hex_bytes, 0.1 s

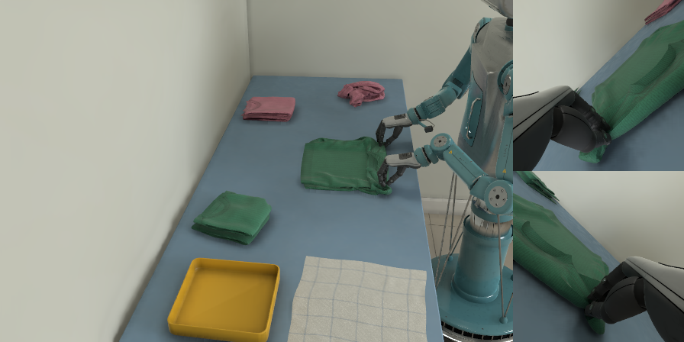R 435 939 1730, -34 94 6, -93 -34 16, 0, tips 15 36 125, 22 51 126, 4 49 127. L 389 940 1461, -33 94 6, 93 34 -16, 0, tips 15 -38 125, 22 -51 126, 5 -50 126. Base. Camera 966, -2 52 86, 100 4 0

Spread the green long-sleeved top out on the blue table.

7FB7E57FE832806802FFF7E86D986080F8EE8407F68DA82C7FD81B7FE7CD7FA802FFF7E692D86080C7078407FD73A826800800800
